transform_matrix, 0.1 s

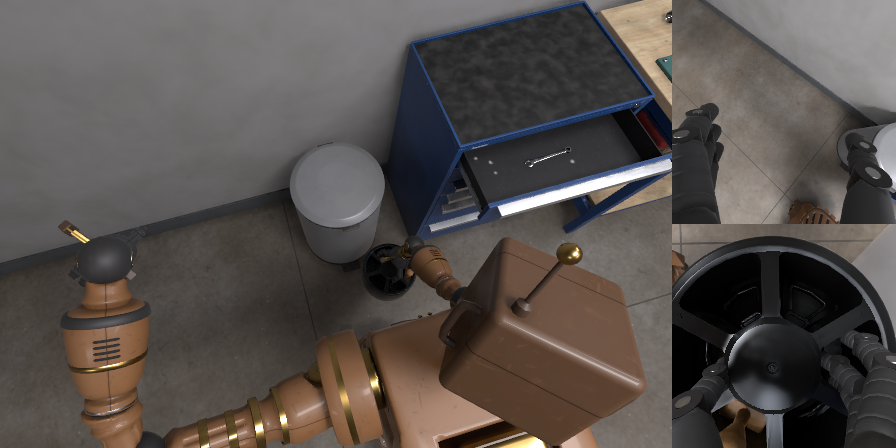R 446 -77 407, -2 34 -94, 100 7 0, 81, tips 0 -61 145, 23 63 146, 0 38 147, -23 49 146. L 446 622 1237, 40 41 -82, 60 -79 -10, 126, tips 0 76 145, 23 -74 147, 0 -74 147, -23 -74 147. Camera 101 205 1975, 36 -7 -93, -27 -96 -3
right matrix: -0.069 0.997 -0.022 0.446 0.938 0.073 0.338 -0.077 0.339 0.003 -0.941 0.407; gripper: 0.081; thumb: 0.000 -0.061 0.145; index: 0.023 0.063 0.146; middle: 0.000 0.038 0.147; ring: -0.023 0.049 0.146
left matrix: 0.693 0.601 0.398 0.446 0.452 -0.792 0.409 0.622 0.561 -0.104 -0.821 1.237; gripper: 0.126; thumb: 0.000 0.076 0.145; index: 0.023 -0.074 0.147; middle: 0.000 -0.074 0.147; ring: -0.023 -0.074 0.147

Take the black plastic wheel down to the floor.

right matrix: -0.068 0.997 -0.026 0.446 0.939 0.073 0.337 -0.077 0.338 -0.001 -0.941 0.390; gripper: 0.066; thumb: 0.000 -0.024 0.143; index: 0.023 0.040 0.148; middle: 0.000 0.018 0.143; ring: -0.023 0.035 0.147
left matrix: 0.693 0.601 0.398 0.444 0.452 -0.792 0.409 0.622 0.561 -0.104 -0.821 1.216
